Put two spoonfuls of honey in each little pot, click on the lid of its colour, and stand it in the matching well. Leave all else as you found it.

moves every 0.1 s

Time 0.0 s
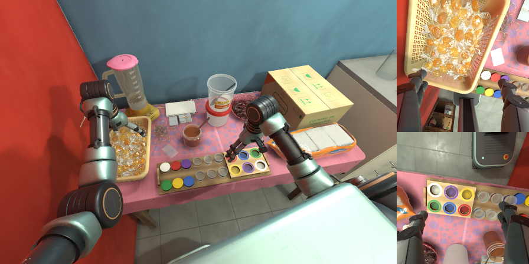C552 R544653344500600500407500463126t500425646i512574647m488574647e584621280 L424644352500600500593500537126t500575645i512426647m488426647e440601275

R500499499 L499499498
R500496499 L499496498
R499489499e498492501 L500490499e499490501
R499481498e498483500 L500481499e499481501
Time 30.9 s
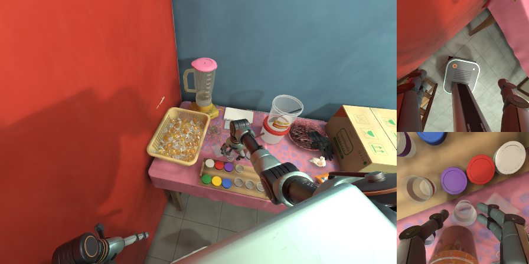C552 R541707371500600500414500551049t500466646i512533647m488533647e556621297 L435684265515598512583481552126t500575645i512426647m488426647e458625184

R500502499t500505500i500495500m500495500
Rt500505500i500495500m500495500
Ri500498500m500498500
Rt500511497i500492498m500492498
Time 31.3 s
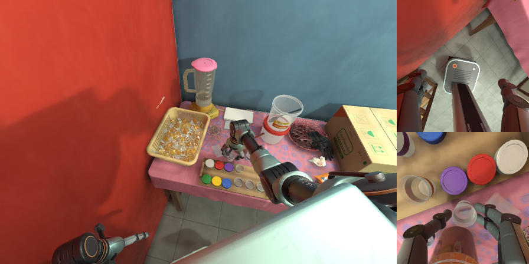C552 R541708371500600500414500551039t500472646i512528646m488528647e555621298 L435684265515598512583481552126t500575645i512426647m488426647e458625185

Rt500503499i500498499m500497499
Rt500508498i500493499m500493499
Rt500498501i500500501m500500501
R500498499t500499501i500501501
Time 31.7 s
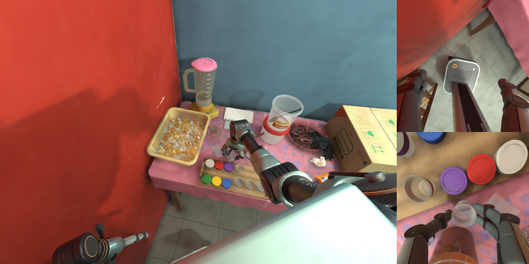C552 R541708371500600500414500551036t500474645i512526647m488526647e555621298 L435684265515598512583481552126t500575645i512426647m488426647e458625185

R501494499t500503499i500499499m500498499
R504490499i500498499
R513491498t500504499m500497499
R521495497i500498500
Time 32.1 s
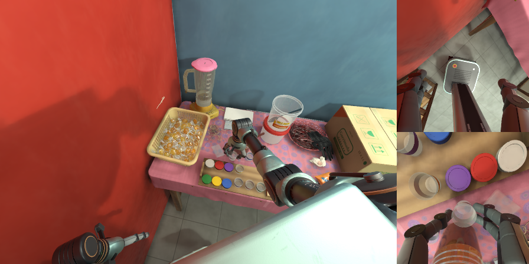C552 R545705370500600500414500551035t500474645i512526646m488526646e558621296 L435684265515598512583481552126t500575645i512426647m488426647e459625185

R523499498i500497500
R521502499
R513506499i500498500
R506508499
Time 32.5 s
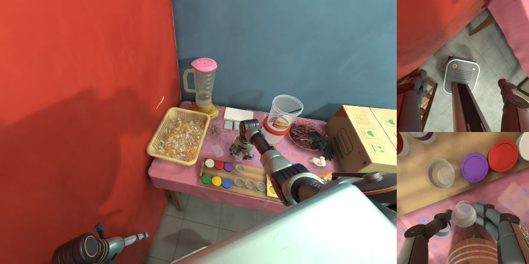C552 R552707370500600500414500551034t500474645i512526646m488526646e562621296 L435684265515598512583481552126t500575645i512426647m488426647e458625185

R500505500t500502500i500499500m500498500
hold
Rt500501500m500499500
Ri500499500
Ri500499500
Rt500501500i500499500m500499500
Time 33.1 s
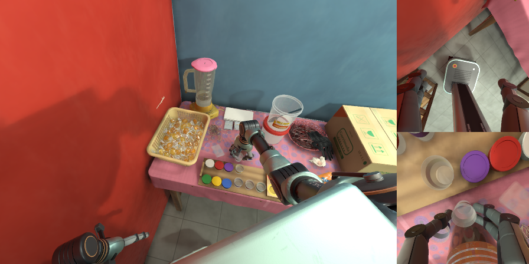C552 R552708370500600500414500551036t500473646i512527647m488527647e562620297 L435684265515598512583481552126t500575645i512426647m488426647e458625185

Rt500499500i500501500m500501500
Rt500498500i500502500m500502500
Rt500496500i500504500m500504500
Rt500495500i500505500m500505500
Rt500494500i500505500m500505500
R500498499t500495500i500504500
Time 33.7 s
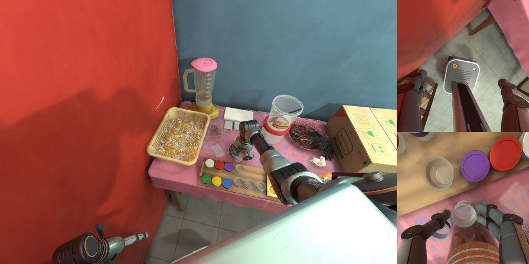C552 R552708370500600500414500551047t500468646i512532647m488532647e562620297 L435684265515598512583481552126t500575645i512426647m488426647e458625185

hold
hold
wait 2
R500497499
R500491499
